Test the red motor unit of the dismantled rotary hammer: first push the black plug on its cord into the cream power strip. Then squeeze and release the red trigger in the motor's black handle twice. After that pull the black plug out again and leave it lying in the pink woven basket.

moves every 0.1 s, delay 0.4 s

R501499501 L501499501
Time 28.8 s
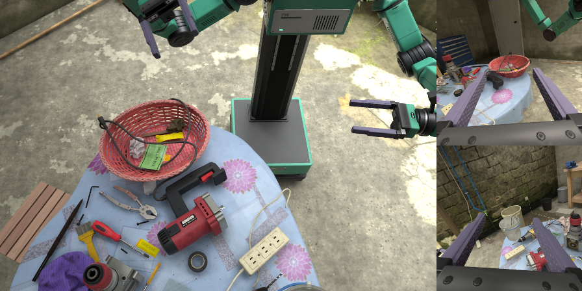C559 R480614378533507406413540472080e470674465 L586667372402507517518508598080e654678435

hold
R504499499500499502500
R509500495501498504500
R515502490501497507500e496492494
R519503487502496510500e495490491
R523505484503495513500e494487489
R525509482503494515500e493482490
R526513481504494518500e492479491
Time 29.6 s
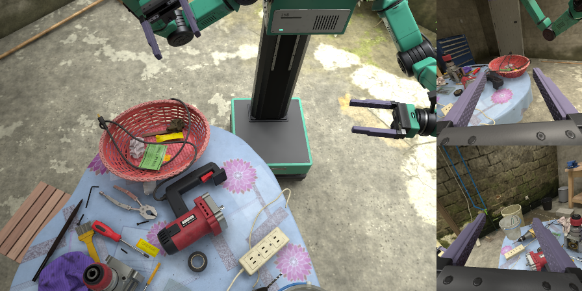C559 R482614377534509406412538471080e469673465 L586667372402507517518508598080e654678435

R525517481505495520500e491476492
R520522482506495522500e492474492
R513528482506496524500e492473497
R504533484507497526500e493470498
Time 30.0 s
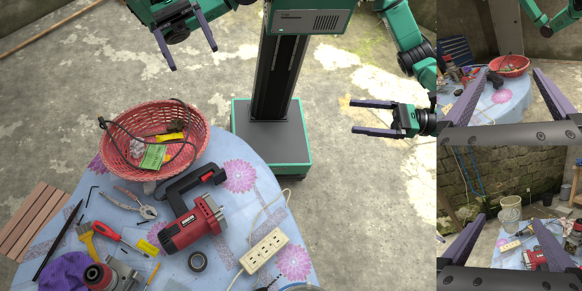C559 R492618368539521410408520465080e465665460 L586667372402507517518508598080e654678435

R492537487509499527500e493469502
R479539491509501527500e494471507
R466540495510503526500e495472509
R454540502511505525500e496473514
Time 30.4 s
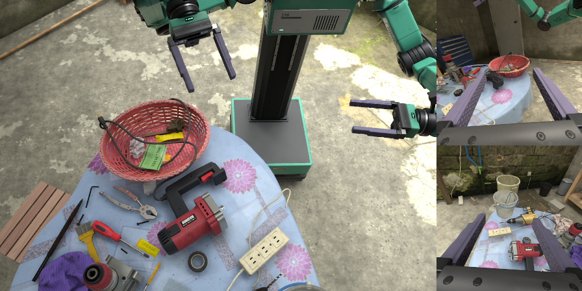C559 R499627361535540415408496460080e463656458 L586667372402507517518508598080e654678435

R443538509512506524500e497475516
R437536517513507522500e498475518
R432532525513508519500e499482520
R430528532512509516500e500489521
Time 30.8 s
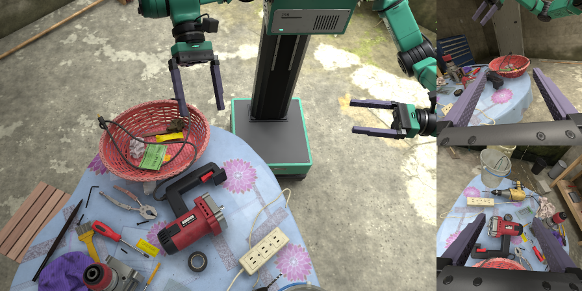C559 R491644356514561422416466458080e460643460 L586667372402507517518508598080e654677435

R433528537513509514500e501492519
R439525539513509512500e502492518
R446522540511509509500e502495517
R455518539510508507500e502498516
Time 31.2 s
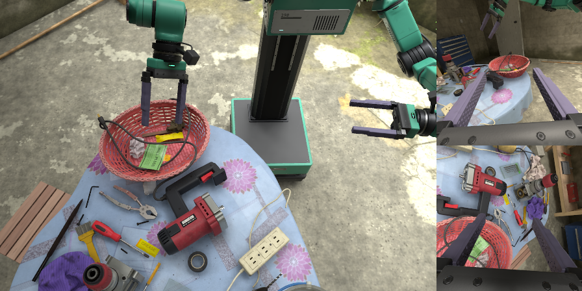C559 R464659361484574435425448458080e459632469 L586667372402507517518507598080e654678435

R464515535508507505500e502499513
R473512530507505504500e502499511
R481509522505504503500e501500507
R490505513
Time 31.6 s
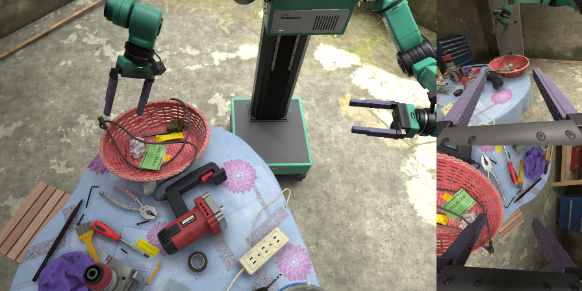C559 R437671378464580452429443458080e460629478 L586667372402507517518508598080e654678435

R497501506501501500500
hold
hold
hold
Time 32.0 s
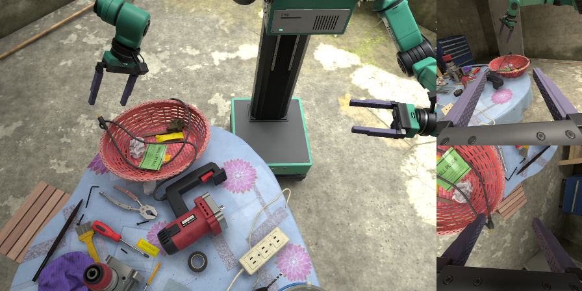C559 R424676390456582463430443458080e461628484 L586666372402507517518508598080e654678435

hold
hold
hold
R502498501
hold
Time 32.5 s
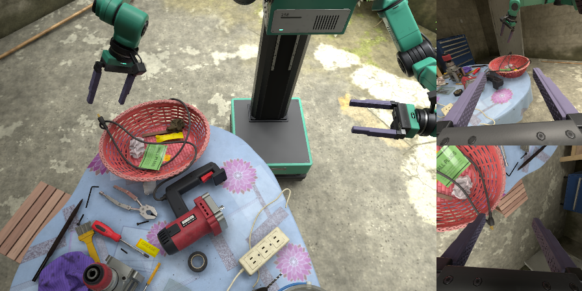C559 R423677391455582464429443458080e462628484 L586667372402507517518508598080e654678435

R501498502
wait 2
R501500501 L500501501
R501505501e499508498 L501506501e500507499
R501513501e499516498 L501513501e500515499
R501520501e499521498 L501520501e500521500
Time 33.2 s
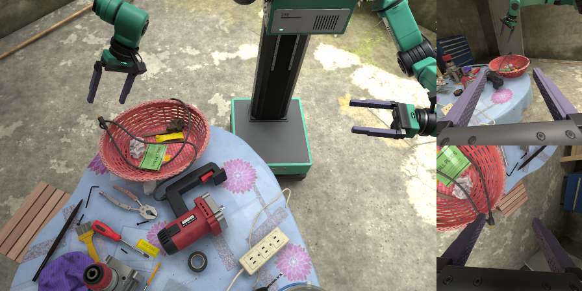C559 R424677392455582464429443458080e462628485 L586667372402507517518508598080e654678435

R501525500e499522498 L500525501e499523500
R500525501e499522498 L501526501e499523500
R500523501e500522499 L501523501e499522500
R501521501e500522499 L501521501e499521500
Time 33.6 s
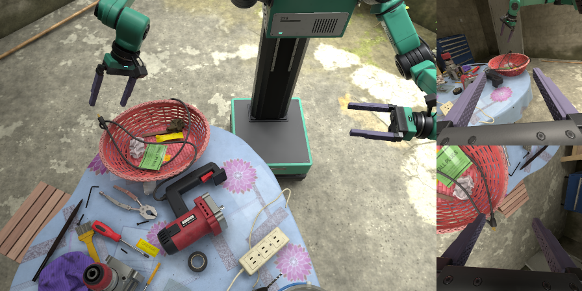C559 R424681392455582464429443458080e462631484 L586671372402507517518508598080e654681435

R501519501e500521499 L500520502e500520500
R501518501e500520498 L501519501e500520499
R501519501e500522498 L501519501e499521499
R501518501e499522499 L501519501e499521499
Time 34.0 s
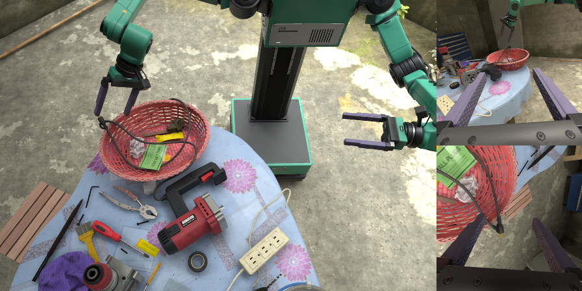C559 R424692392455582464429443458080e462640484 L586682372402507517518507598080e654691435

R501514501e500521499 L500515501e500519499
R500507501e500515498 L501508501e501513498
hold
hold
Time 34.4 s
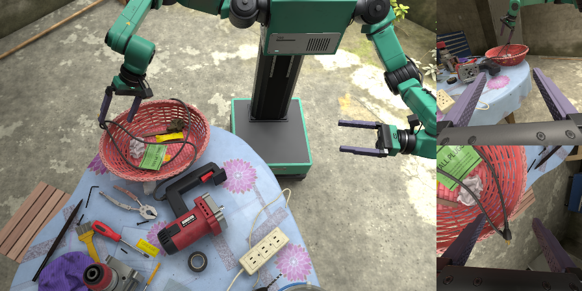C559 R424701392455582464429443458080e462649484 L586691372402507517518507598080e654700435

hold
hold
R501500501501500501491 L500500501
R501502500504500502500
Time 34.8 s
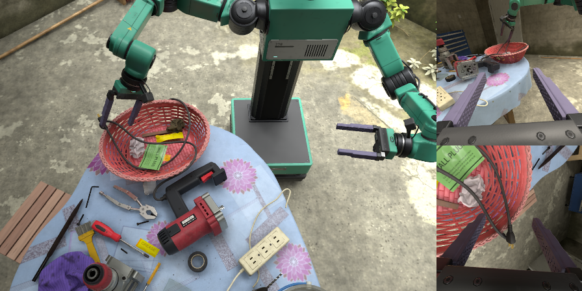C559 R424704392455582464429443458080e462656484 L586694372402507517518508598080e654705434

R500504498507500504474
R499507497511500506500
R499509496513499507483
R499510496515499508500
R499509496515499508487
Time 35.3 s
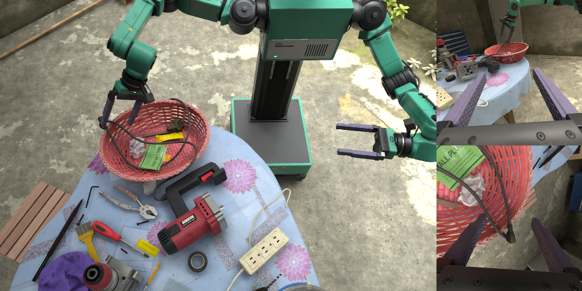C559 R424704391454582466430443457071e461656483 L586694372402507517518508598080e654705434

R497510496513500508500
R495512497511500507500
R492514498507499504500
R489514499
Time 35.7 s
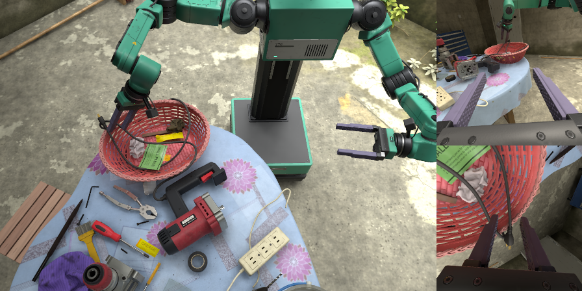C559 R423708389447583481436446445037e459660473 L586694372402507517518508598080e654705435

R490512500500500501500
R493510500
R497505500
hold
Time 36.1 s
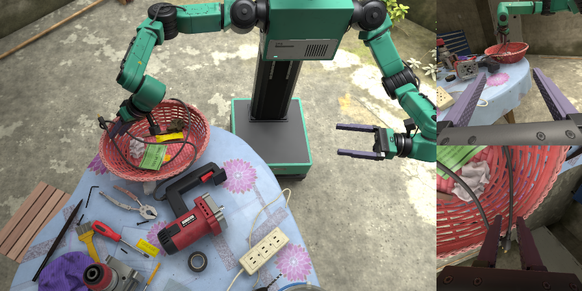C559 R420714388440580494441451436024e459667464 L586694372402507517518507598080e654705435

hold
R501498501500500500497
hold
hold
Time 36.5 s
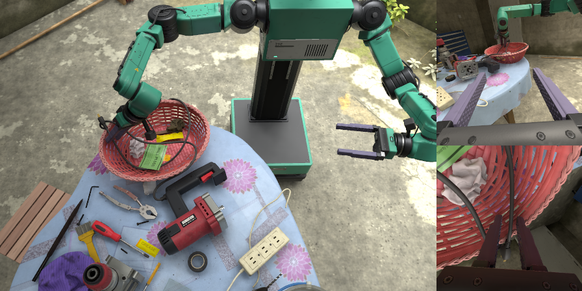C559 R417719387440579495441451436024e460668463 L586694372402507517518507598080e654705435

R500499501499500500479
hold
hold
hold
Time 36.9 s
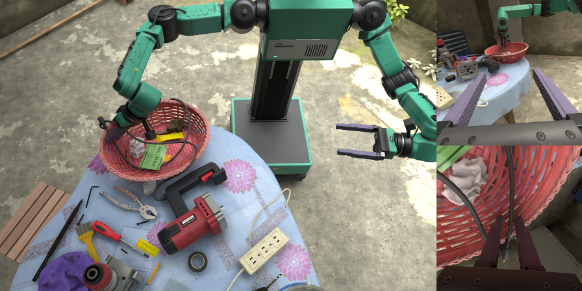C559 R417719387440579495441451436021e460668463 L586694372402507517518508598080e654705435

hold
R501499501
hold
hold
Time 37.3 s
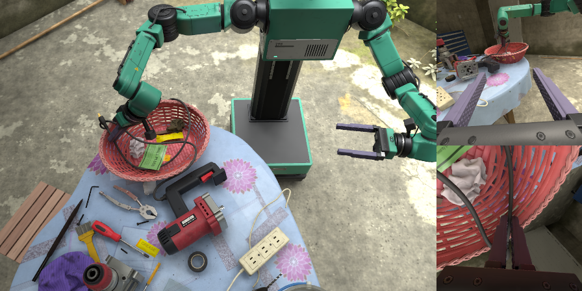C559 R417719387440579494441450436006e460667463 L586694372402507517518508598080e654705435

R504496499499499498500
R509491497497499496500
R516482495495498492500
R523476492493497489500
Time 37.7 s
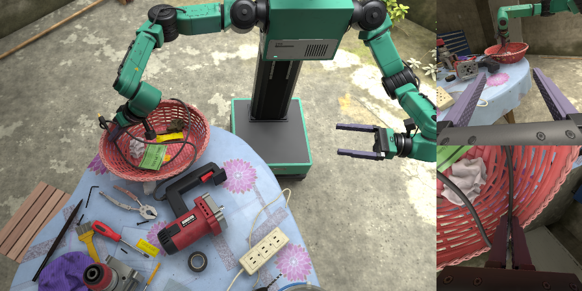C559 R417719387440579494441450436006e460667463 L586694372402507517518508598080e654705435

R528473491491497487500
R531473490491497486500
R536475487491496486500
R541476485490496485500
